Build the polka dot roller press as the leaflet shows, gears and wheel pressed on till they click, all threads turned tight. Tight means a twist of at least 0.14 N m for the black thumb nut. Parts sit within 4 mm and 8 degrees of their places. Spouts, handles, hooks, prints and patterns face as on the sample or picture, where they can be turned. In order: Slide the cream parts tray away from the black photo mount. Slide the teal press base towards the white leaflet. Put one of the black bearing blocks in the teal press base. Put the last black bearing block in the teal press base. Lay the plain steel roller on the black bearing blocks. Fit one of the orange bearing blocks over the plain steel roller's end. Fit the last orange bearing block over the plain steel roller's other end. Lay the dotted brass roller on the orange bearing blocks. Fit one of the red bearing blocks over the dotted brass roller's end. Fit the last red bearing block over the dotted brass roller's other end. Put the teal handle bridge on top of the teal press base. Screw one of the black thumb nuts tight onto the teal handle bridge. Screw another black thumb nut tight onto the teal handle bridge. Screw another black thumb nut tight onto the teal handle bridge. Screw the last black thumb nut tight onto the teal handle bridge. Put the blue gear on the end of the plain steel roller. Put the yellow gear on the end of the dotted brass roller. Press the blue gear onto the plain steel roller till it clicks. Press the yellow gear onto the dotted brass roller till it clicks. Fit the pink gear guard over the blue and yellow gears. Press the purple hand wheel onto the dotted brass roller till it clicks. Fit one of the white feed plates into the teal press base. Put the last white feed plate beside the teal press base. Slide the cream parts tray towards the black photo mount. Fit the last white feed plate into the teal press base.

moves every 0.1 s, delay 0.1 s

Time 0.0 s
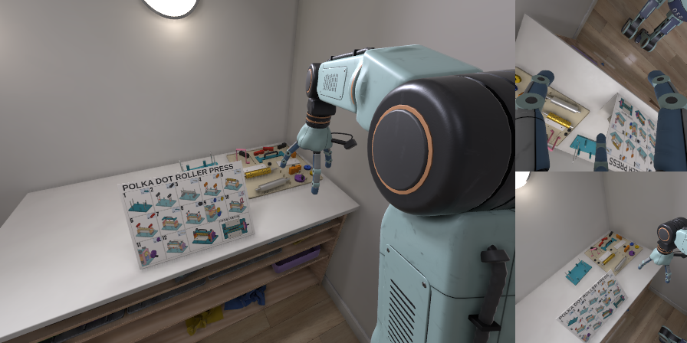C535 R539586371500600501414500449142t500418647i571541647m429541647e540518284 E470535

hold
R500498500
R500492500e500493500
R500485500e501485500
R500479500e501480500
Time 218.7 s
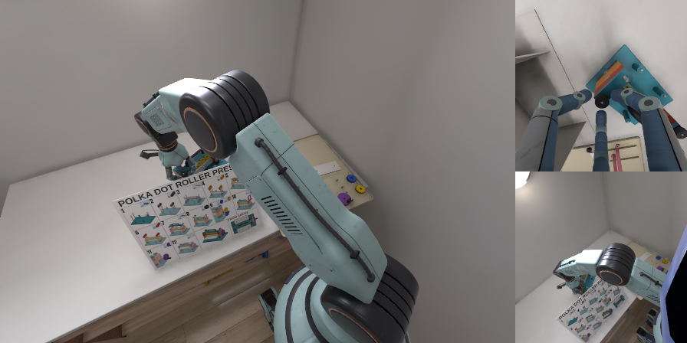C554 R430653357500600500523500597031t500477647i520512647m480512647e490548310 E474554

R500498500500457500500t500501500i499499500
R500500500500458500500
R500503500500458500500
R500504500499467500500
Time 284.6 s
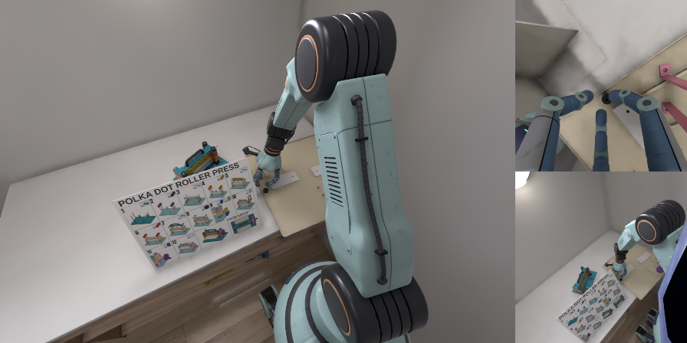C554 R506666356479596480570529565028t500478647i519511646m481511646e530534321 E474554

hold
hold
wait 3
R502504498500500501500t500496499i503502500m497502500
R504509496
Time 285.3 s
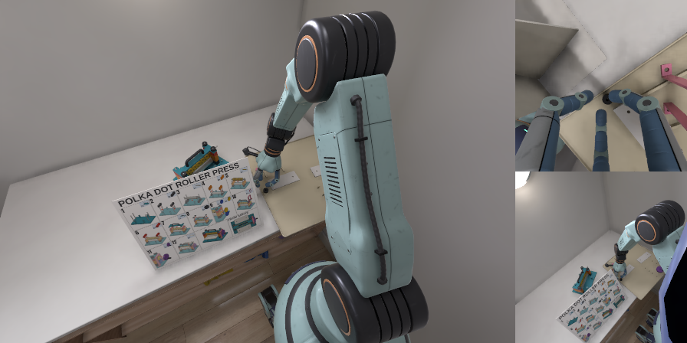C554 R506667356479596480570529565029t500477647i520511646m481511646e530534322 E474554

R506515494t500497500
R506520494
R504520496500500501500
R501515499
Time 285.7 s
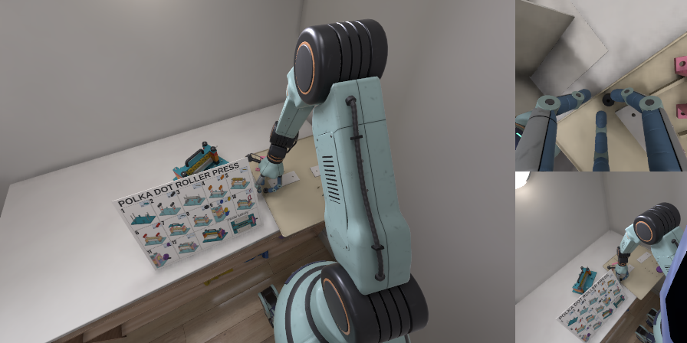C554 R508675353478595480570530565035t500474647i522513646m478513646e530538325 E474554

R500510500
R500505500
hold
hold
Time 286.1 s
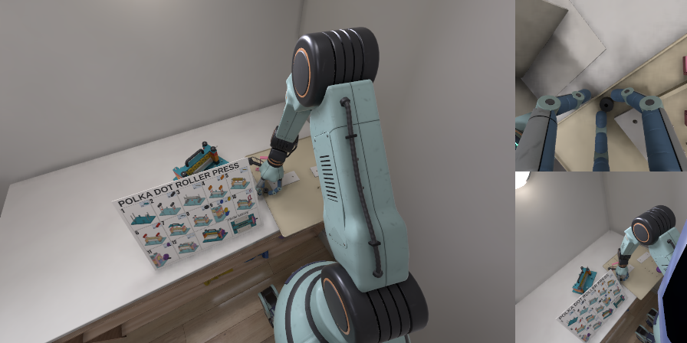C554 R508677353477595480570530565035t500474647i522513646m478513646e530540327 E474554

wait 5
Ri497498501m503498501
hold
Ri496498500m503498500
Ri496498499m504498499
hold
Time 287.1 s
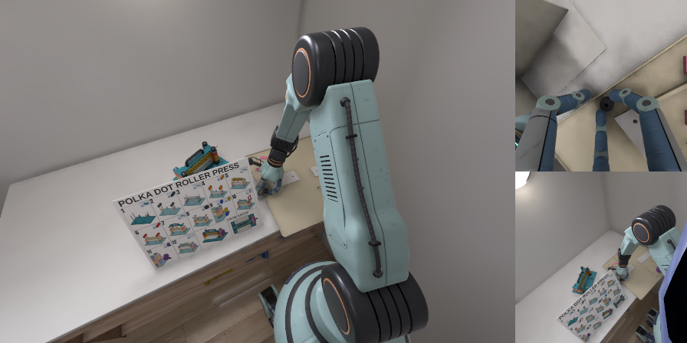C554 R508677353477595480570530565029t500474647i518510647m482511647e530540327 E474554

Rm502499500
Ri498499500m502498500
Ri497499500m503498500
Ri496499499m504498499
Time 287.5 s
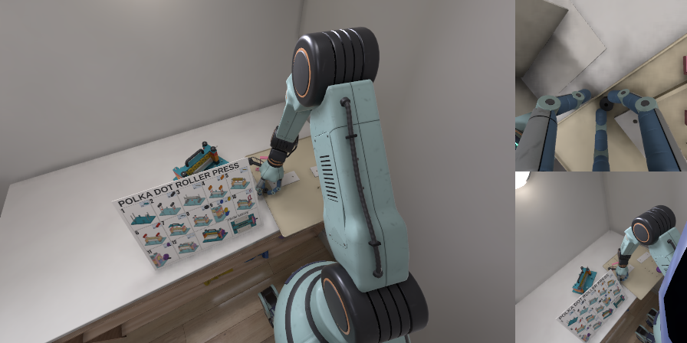C554 R508677353477595480570530565028t500474647i517510647m483509647e530540327 E474554

Ri495499499m505498499
Ri494499498m505499498
Rm505500498
hold
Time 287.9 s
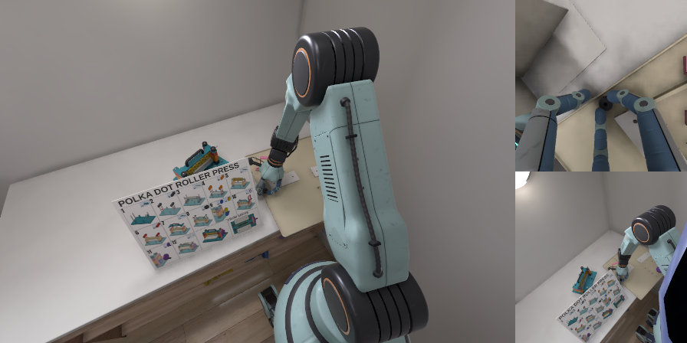C554 R508677353477595480570530565026t500474647i517509647m483509647e530540327 E474554

hold
R500498500
R500495500
R500493500
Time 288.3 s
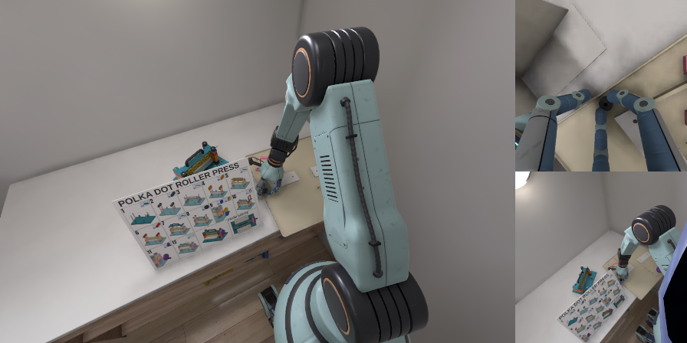C554 R508676353477595480570530565027t500474647i517509647m483509647e530539326 E474554

R500493500
R500494500
R500497500
hold
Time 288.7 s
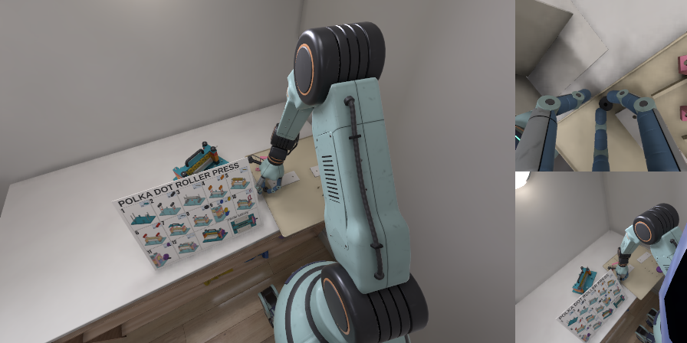C554 R508674353477595480570530565027t500474647i517509647m483509647e530538325 E474554

hold
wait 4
R500497501
R499492503
R498484510500501500500
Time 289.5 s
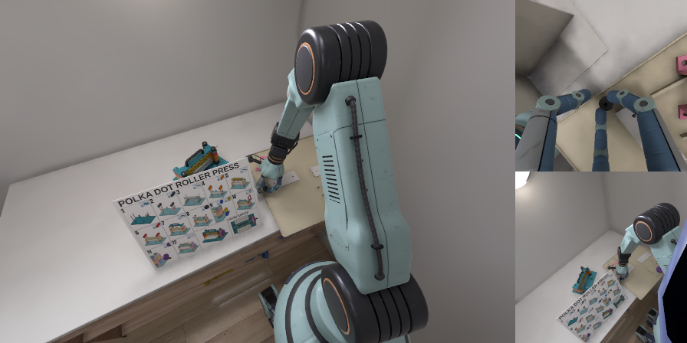C554 R508672354477595480570530565027t500474647i517509647m483509647e531537324 E474554

R496476518500503499500
R491469528500505499500
R484464534500506500500
R475463535500507500500
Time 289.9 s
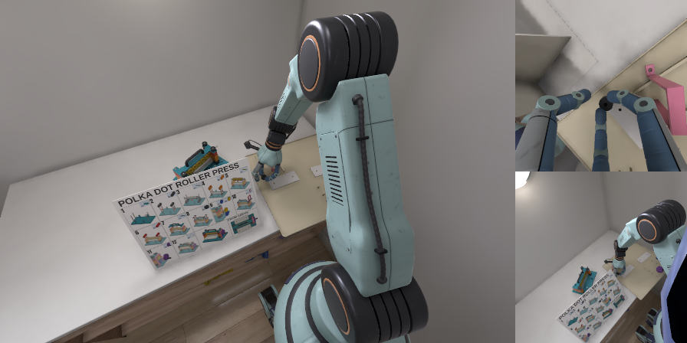C554 R502657367477596482575530559027t500474647i517509647m483509647e531534321 E474554

R467465533500508500500
R459468530501509500500
R453471525501509500500
R448475521500510501500
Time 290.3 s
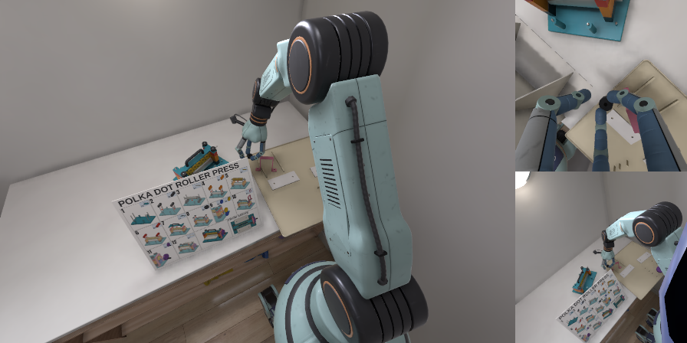C554 R486645378475596485582529550027t500474647i517509647m483509647e525535320 E474554

R446478517500510501500
R444482512501510501500
R441485507501510501500
R440490502500511501500
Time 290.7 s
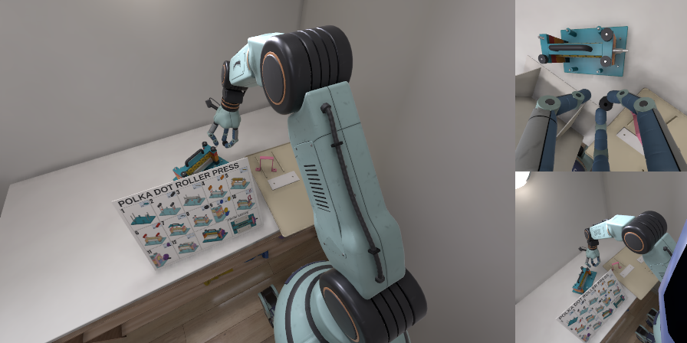C554 R462636384473596489588529537027t500474647i517509647m483509647e515539321 E474554

R439494498500511501500
R441500491501511501500
R443506484501511502500
R449513476500510502500
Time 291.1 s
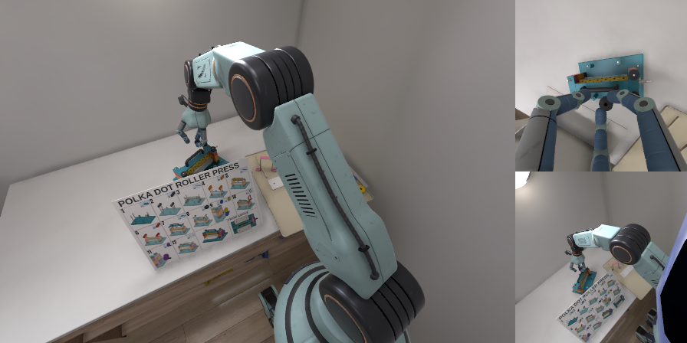C554 R433637379470595495593531520027t500474647i517509647m483509647e503545319 E474554

R457519470500509502500
R469521470500507502500
R479521472500505501500
R489516480500503501500
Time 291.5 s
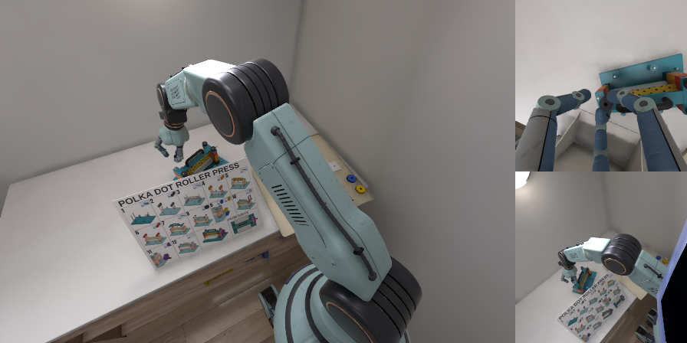C554 R420645366468595498594532511027t500474647i517509647m483509647e496547314 E474554

R495510489
R499504496500501500500
hold
R500500500
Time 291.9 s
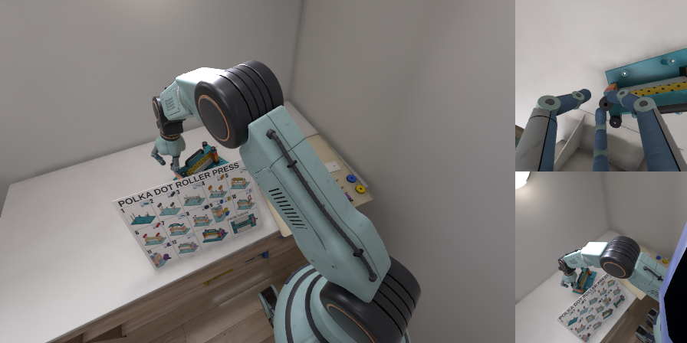C554 R419647365468595498594532510027t500474647i517509647m483509647e495546313 E474554

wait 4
R500501501
R499502501
R499503501500500501500
R500504500
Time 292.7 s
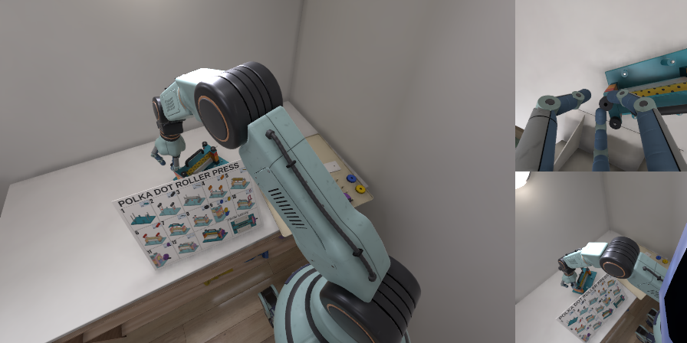C554 R419648365467594498594533510027t500474647i517509647m483509647e495547313 E474554

R500505500
R500504500
R500505500
R500506500
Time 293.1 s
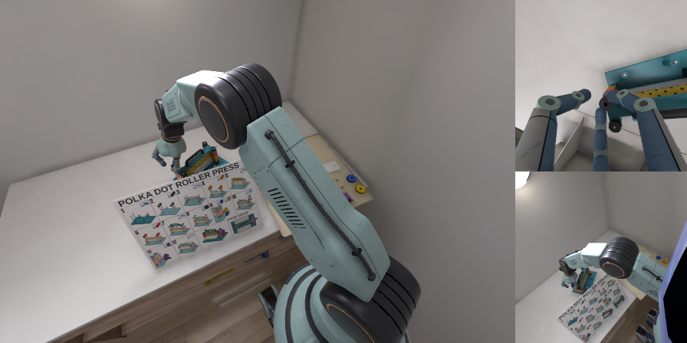C554 R419651365467594498594533510027t500474647i517509647m483509647e494548314 E474554

R500505500
R500503500
hold
hold
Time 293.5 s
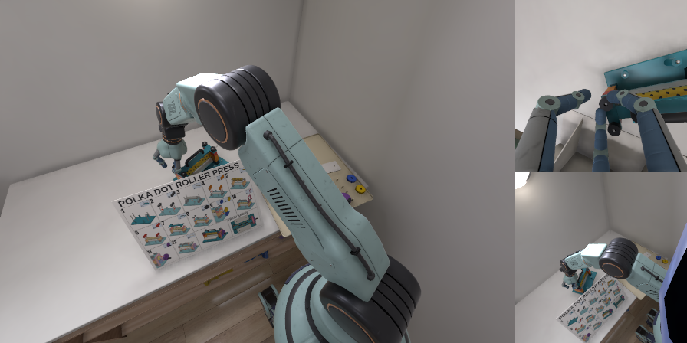C554 R419652365467594498594533510028t500474647i518509647m482510647e494549314 E474554

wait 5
Ri500500499m501500500
Ri499500500m501500500
Ri501501500m499501500
Rt500503500
R500499501501499500500
R500497501501497500500t500502500
R500495500503491500500
R500492500506482500500
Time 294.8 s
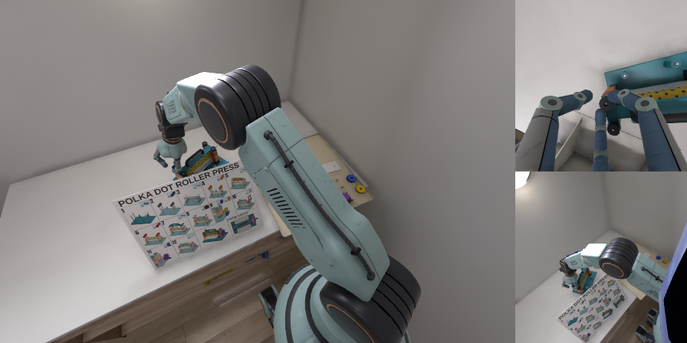C554 R419650365467594498592532521027t500477647i518510647m481510647e494548314 E474554

R500491500509472499500m502500499
R500491500512463499500i503502500m498501500
R500493500514457499500m498501500
R500494499514455499500i502501500
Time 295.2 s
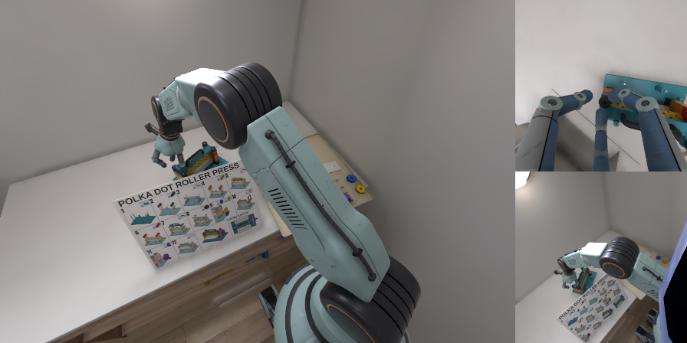C554 R419647365469595498571524567029t500477647i520511647m481511647e494547313 E474554

R500496500514454499500
R500497500513454499500
R500498500513454498500
R500498500513453498500
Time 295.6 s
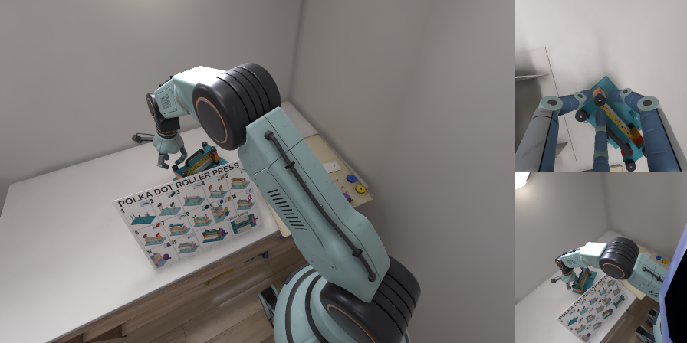C554 R419645365473596498511505599030t500477647i520511647m480511647e494547313 E474554

R500498499512453499500
R501499500511454499500
R501499500511453498500
R500499500511452498500
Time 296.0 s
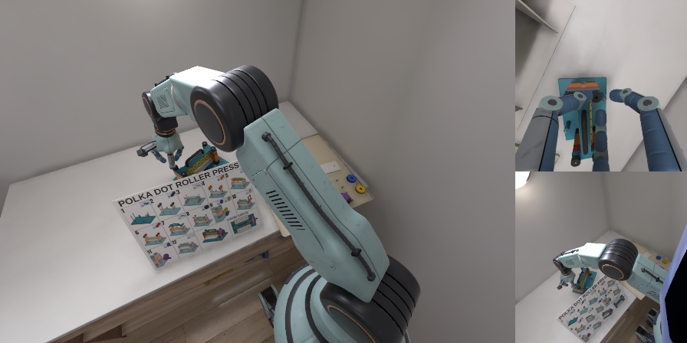C554 R420644365478597498436487575030t500477647i520511647m480511647e493548313 E474554

R500500500510453498500
R500501500510453498500
R500501500509453498500
R500501500509452498500
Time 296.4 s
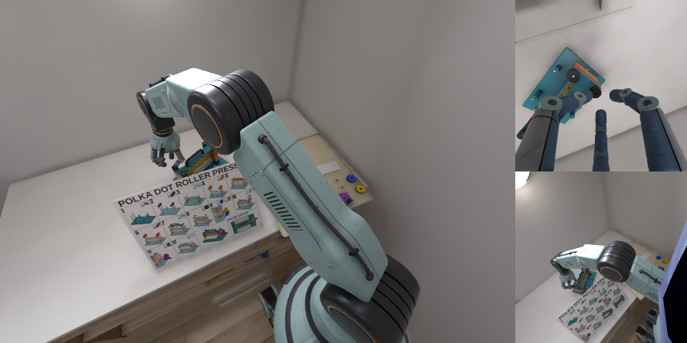C554 R420645365482598498402483512030t500477647i520511647m480511647e491550313 E474554

R500501500508453498500
R500501500508452498500
R500502500507452498500
R500503500506453497500
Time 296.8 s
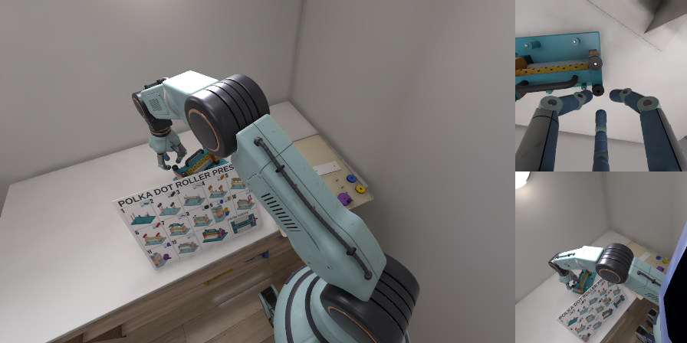C554 R420645365487599498420489442030t500477647i520511647m480511647e490552313 E474554

R500504500506452497500
R500504500505453498500
R501504500505452498500
R500505499504452497500
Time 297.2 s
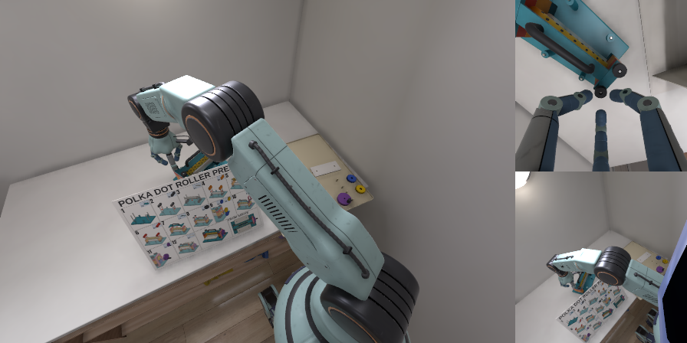C554 R420647365492600499479497402030t500477647i520511647m480511647e488555313 E474554

R500506499503452497500
R500507500503453497500
R500507500502456497500
R500508500501463497500
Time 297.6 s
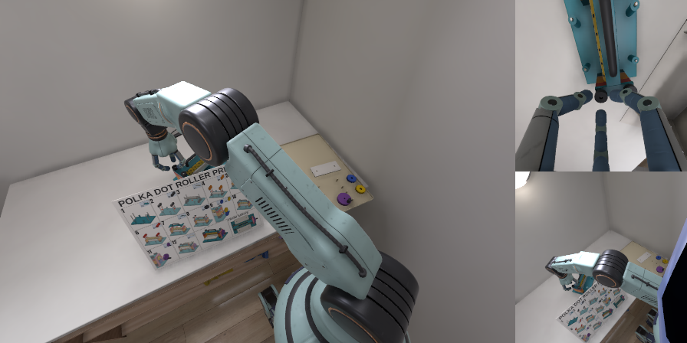C554 R420650365498600499545500411030t500477647i520511647m480511647e485558313 E474554

R500508500501473498500
R500506500501483499500
R500504500500492500500
R500501500500497500500
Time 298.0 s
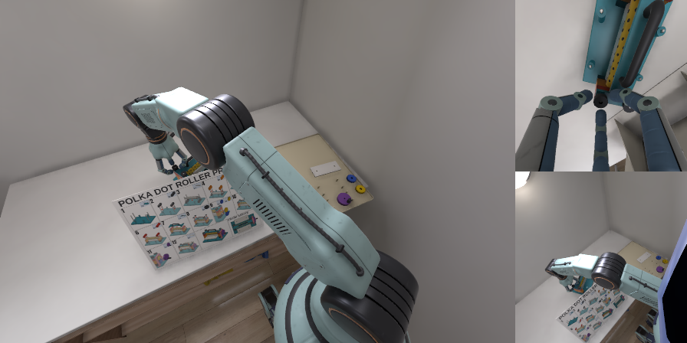C554 R420653365500600500564500423030t500477647i520511647m480511647e484560313 E474554

hold
hold
hold
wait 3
R499501500500517500500t500502499i496498498m504498498
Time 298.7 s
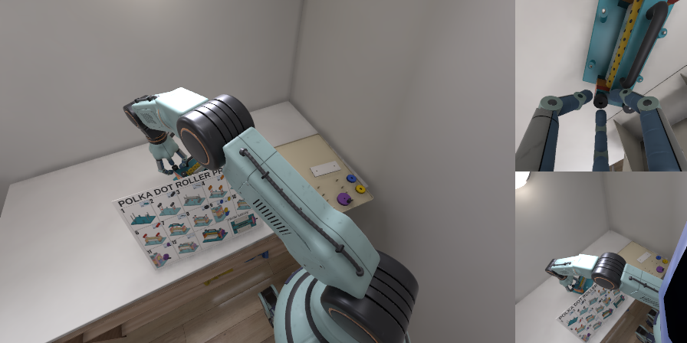C554 R420653365500600500562500421030t500477647i520511647m480511647e484560313 E474554

R498501500500531500500t500506498i492496497m508496497
R495501500500522500500t500502499i497499499m503499499
R493500499500507500500t500503499i496498498m504498498
R495500494t500498502i501501501m497502502
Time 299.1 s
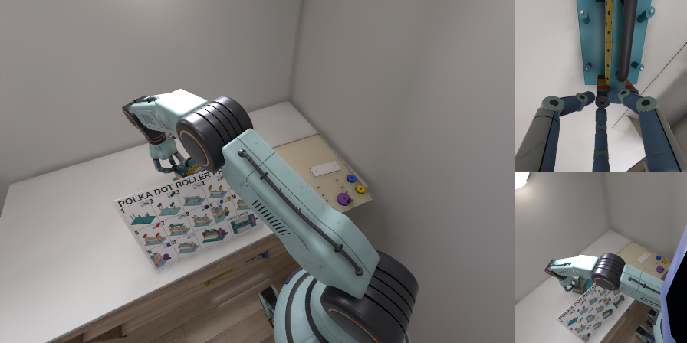C554 R419653365500600500538500408023t500481645i519511646m485509645e483562313 E474554

R500501490
R506500493
R511500499i499500500
R512501505t500503499
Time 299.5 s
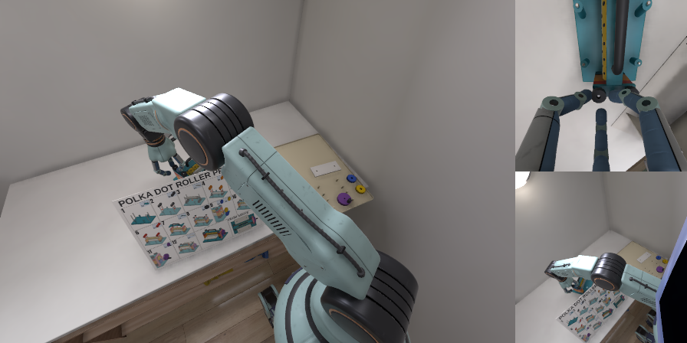C554 R421653362499600500539501408029t500475648i518511647m482510647e485558312 E474554

R509501509t500506498
R502500511
R495500511t500503498
R490500507t500500499m500498499
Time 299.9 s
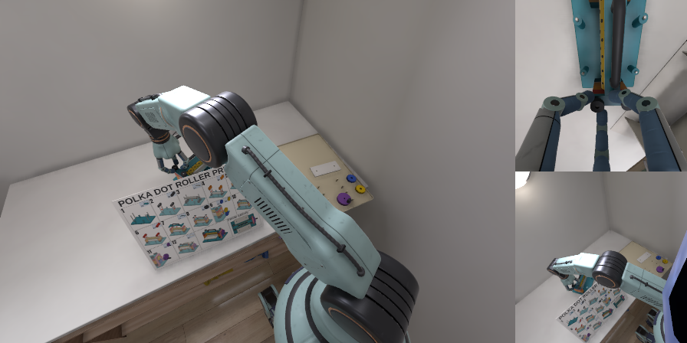C554 R422653367500600500539500408027t500480646i518511647m481514648e485561314 E474554

R488500502t500499500
R489500496m502495499
R493501490m501498500
R498500488i496499499
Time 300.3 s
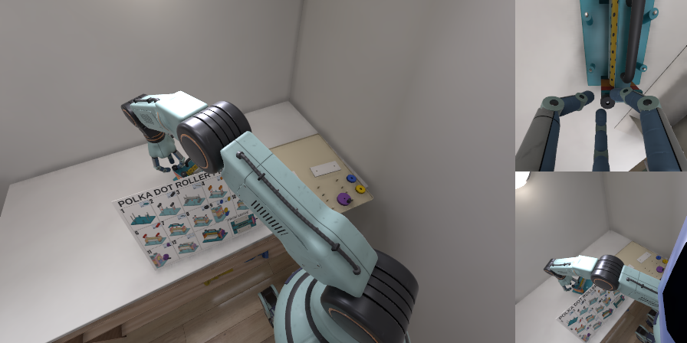C554 R418653365500600500539500408029t500479646i524510648m482510647e482564313 E474554

R503500488i492500498m500501500
R508501492i491500498
R512500498
R513500505i499500500
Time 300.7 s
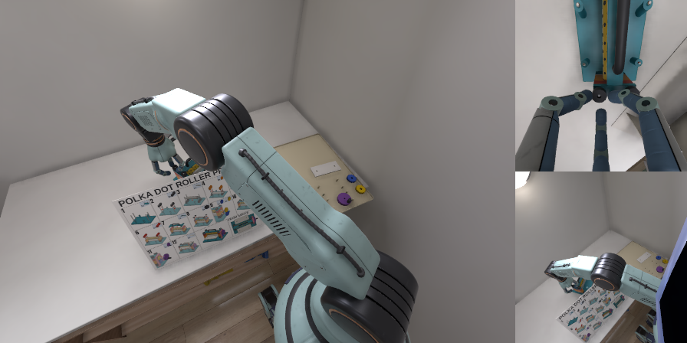C554 R421653363499600500539501408027t500474648i516510646m482511647e485558312 E474554

R509501510t500505499i502500501
R502501511t500506499
R495500511
R490500507t500500499
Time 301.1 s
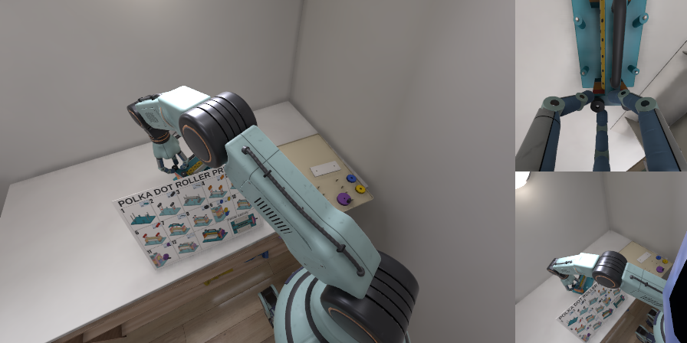C554 R421653367500600500539500408027t500481647i518510647m480514648e485561314 E474554

R488501502t500499500m502495499
R490500496
R493500490
R498500488i496499499m501500500
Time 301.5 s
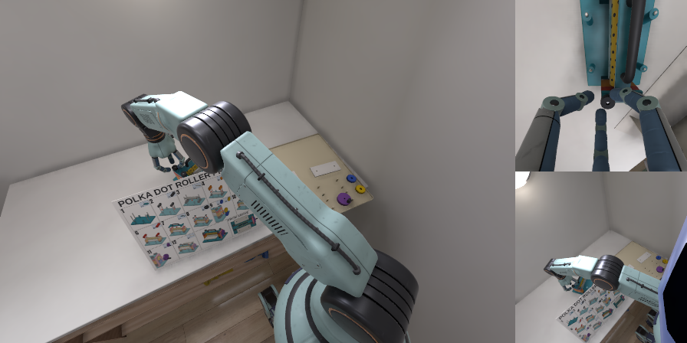C554 R418653365500600500539500408029t500479647i524510648m482510647e482564313 E474554

R503500488i493500498m500501500
R508501492i491500497
R512500498
R513500505i499500500
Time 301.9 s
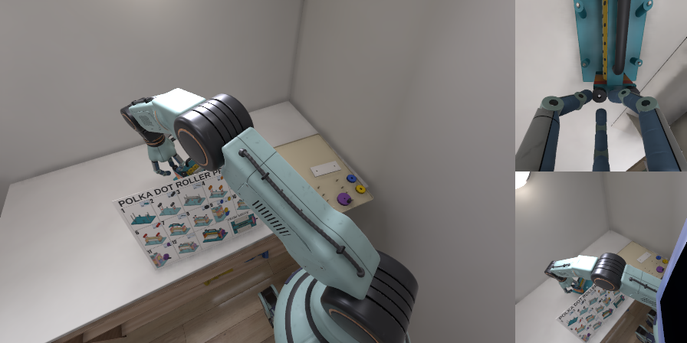C554 R421653362499600500539501408027t500475648i517510646m482510647e485558312 E474554

R510500509t500505498i501500501
R502501511t500506498
R494500511t500503499i501500500
R490500507t500500501
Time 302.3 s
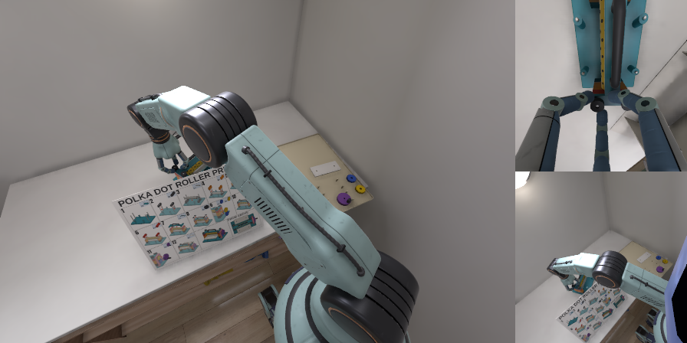C554 R421653367500600500539500408026t500480646i518510647m481514647e485561314 E474554

R488501502t500499500m501495499
R490501496t500499500m502495499
R493500490m501498499
R498500488
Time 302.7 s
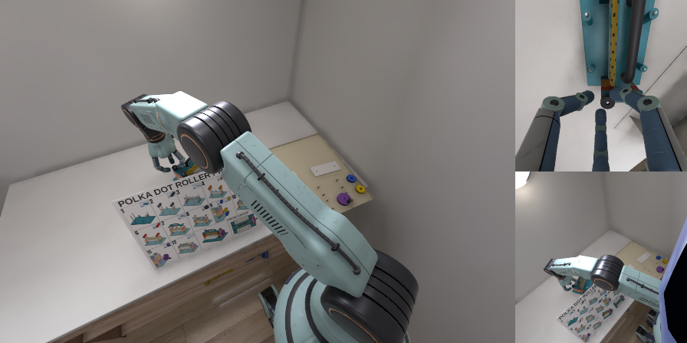C554 R418653365500600500539500408029t500479646i524509647m482510646e482564313 E474554

R503500488i493501499m500501500
R508500492i491500498
R512500498i494500499
R512501505i499500500
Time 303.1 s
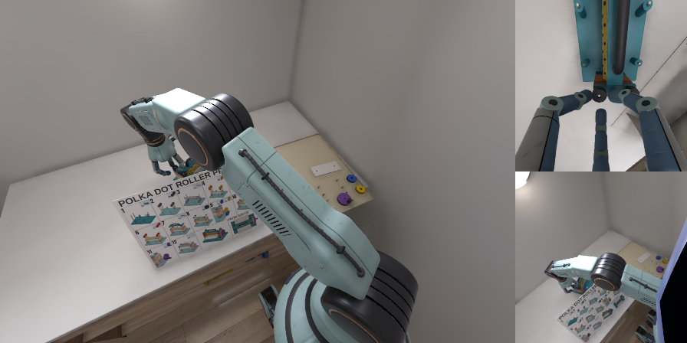C554 R421653362499600500539501408027t500475648i517510646m482510646e485558312 E474554

R509500509t500505498i501500500
R502500511t500506498
R495500511
R490501507t500500501
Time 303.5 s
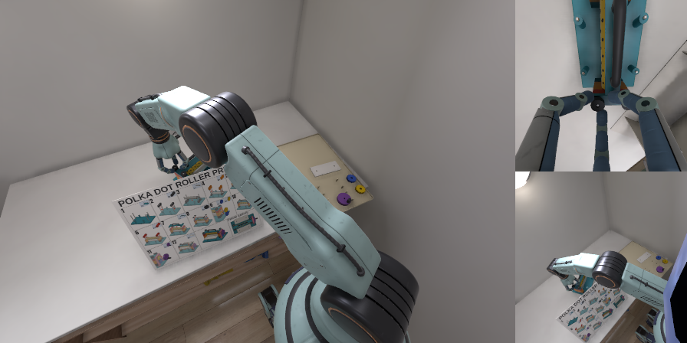C554 R421653367500600500539500408026t500480646i517510646m481514647e485561314 E474554

R489501502t500499501m502496499
R493501496m502496499
R498500491m501498500
R502500493
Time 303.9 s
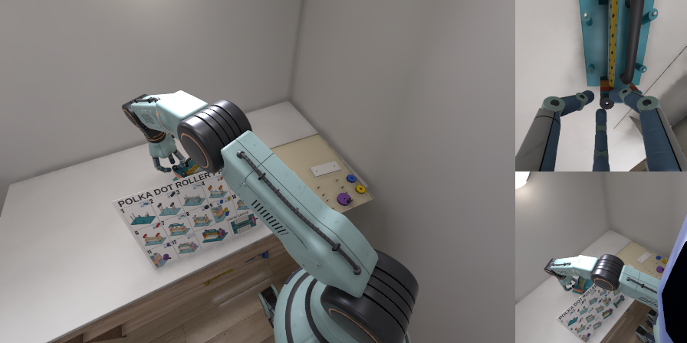C554 R419653365500600500539500408027t500479647i521509647m482510646e483563313 E474554

R504500497i496501500m500501500
R504500499m500501500
Ri499500500
hold
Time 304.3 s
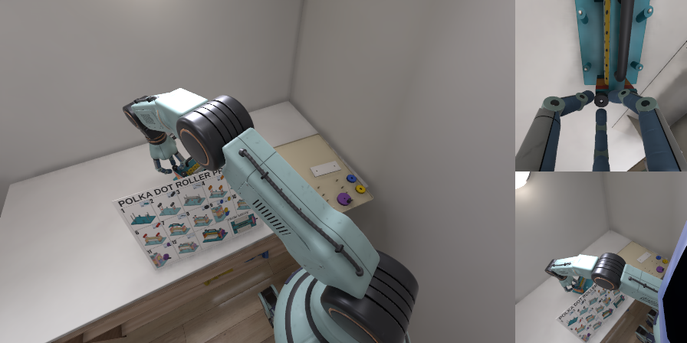C554 R420653364500600500539500408025t500479647i518510647m482511647e484561313 E474554

hold
R501500500500504500500
R501500500500507500500
R497500500500505500500
R493500499
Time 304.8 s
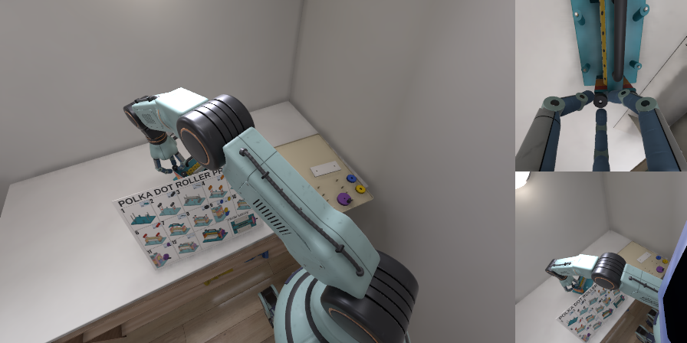C554 R420653365500600500533500406025t500479647i518510647m482511647e484561313 E474554

R496500495
R501500491
R507500493
R511500498
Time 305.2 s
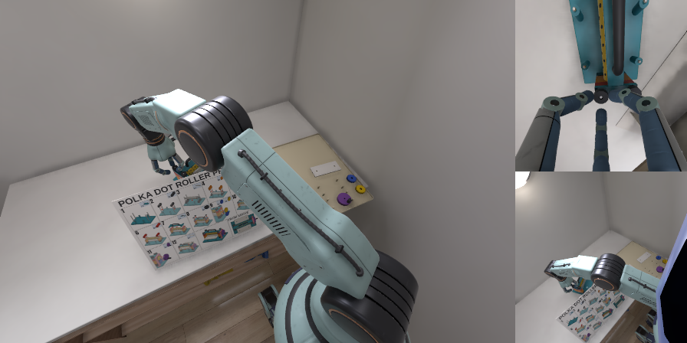C554 R420653362499600500532501405028t500475648i518511647m482511647e484559312 E474554

R512501504t500505498
R510501509t500507497
R502500511t500507497
R494500511t500503499
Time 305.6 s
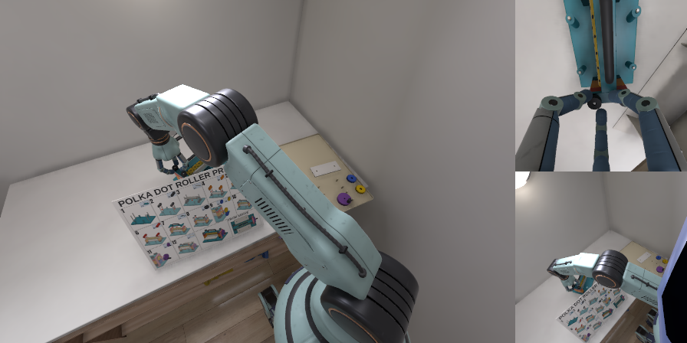C554 R423653365500600500532500405026t500480646i518511647m482513647e485559314 E474554

R490500507t500500501
R488501502t500498501m501495499
R489501496m501494499
R493501491m501498499
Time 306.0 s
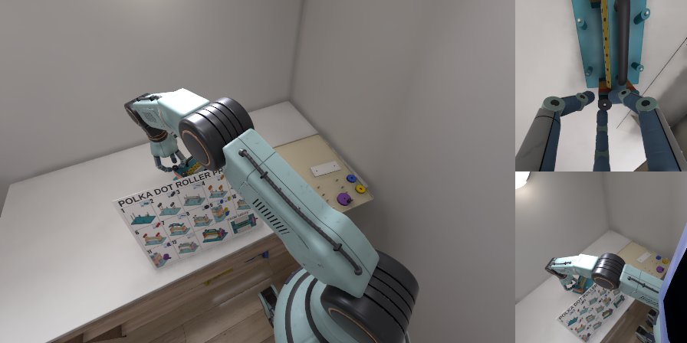C554 R419653367500600500532500405027t500480646i520511647m481511647e483564314 E474554

R498500488
R504500488i494501499m500501500
R509500492i493500498
R512500498i497500499
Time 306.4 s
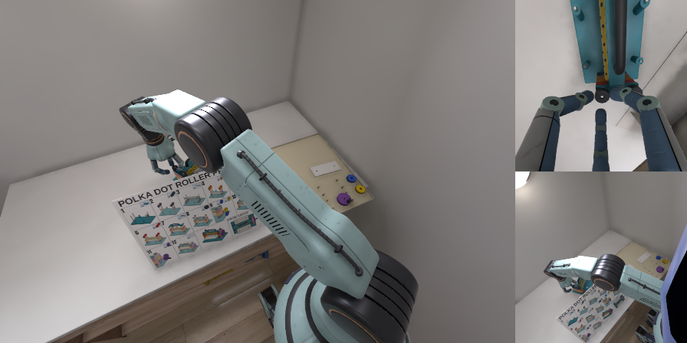C554 R419653362500600500532500405027t500477647i519511647m482510646e484559312 E474554

R512501505t500504499i500499500
R509501509t500507498i501500500
R502500511t500507498
R495500511t500503499
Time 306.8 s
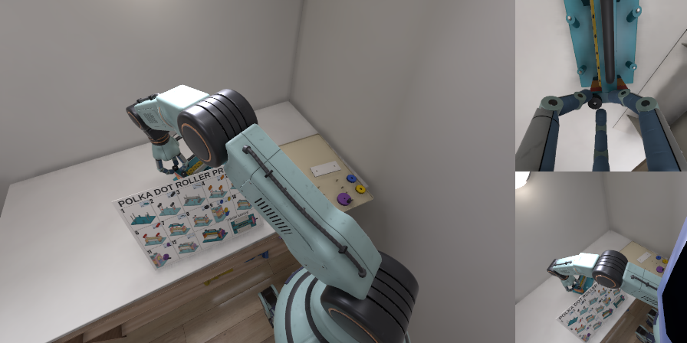C554 R423653365500600500532500405026t500479647i518510646m482511647e485559314 E474554

R490500507t500499500
R488501502m502495499
R490500496m502495499
R493500490m501498499
